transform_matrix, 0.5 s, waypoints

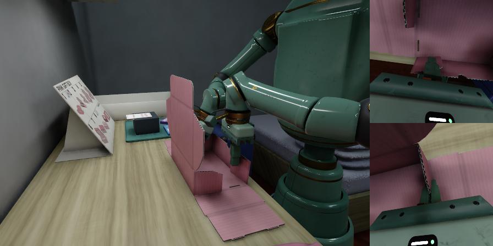R 472 -115 18, 47 2 -88, 4 -100 -1, 2. L 388 77 59, 0 0 -100, -7 -100 0, 0. Base. Camera 672 586 355, -25 -92 -30, -97 26 -1
right matrix: 0.882 0.035 0.470 0.472 0.028 -0.999 0.023 -0.115 0.471 -0.007 -0.882 0.018; gripper: 0.002
left matrix: 0.998 -0.065 -0.003 0.388 -0.065 -0.998 0.002 0.077 -0.003 -0.002 -1.000 0.059; gripper: 0.000
base: 0.000 0.000 0.000

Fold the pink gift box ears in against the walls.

right matrix: 0.882 0.018 0.470 0.465 0.012 -1.000 0.015 -0.118 0.470 -0.007 -0.882 0.012; gripper: 0.000
left matrix: 0.999 -0.023 0.047 0.407 -0.023 -1.000 0.000 0.095 0.047 -0.001 -0.999 0.105
